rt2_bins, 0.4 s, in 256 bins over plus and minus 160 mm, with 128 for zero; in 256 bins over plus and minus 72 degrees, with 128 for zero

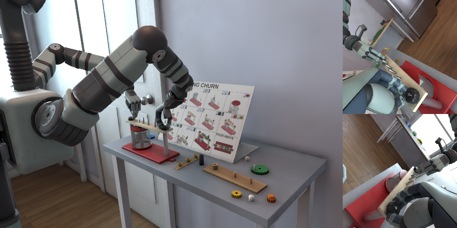R 476 -152 137, 2 1 -100, -4 100 1, 18, tips 14 25 104, 21 57 106, 5 55 105, -9 36 47. L 484 64 141, -1 -1 -100, 13 99 -1, 0, tips 7 -38 100, 19 -51 106, 5 -39 106, -8 -36 46. Base. Camera -184 -902 469, 66 70 -27, 72 -69 -7

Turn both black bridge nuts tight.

0 128 128 128 128 128 127 190 126 108 136 130 142 133 129 141 134 128 128 128 128 128 137 128 128 128 248 126 149 140 130 115 134 130 109 136 128 130 133 128 128 128
